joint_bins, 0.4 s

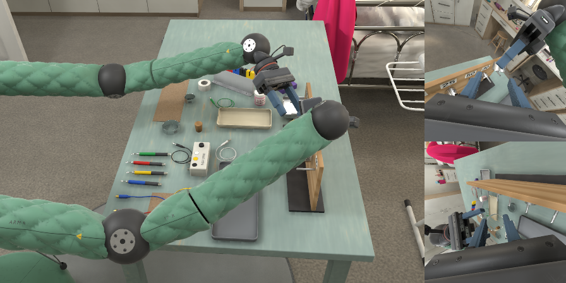R joints 76 21 -40 46 -87 89 23, 1062 -186 241, 11 76 -65, 0 -65 -76, 34. L joints 71 5 -40 54 -93 67 -29, 1049 -127 244, 22 -86 -47, -89 -37 25, 57. Torso joints 542. Base. Camera 639 -993 978, 16 73 -67, 97 -24 -4

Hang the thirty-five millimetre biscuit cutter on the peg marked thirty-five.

129 123 131 121 134 130 125 58 128 127 132 125 134 131 118 132 128 128 128 128
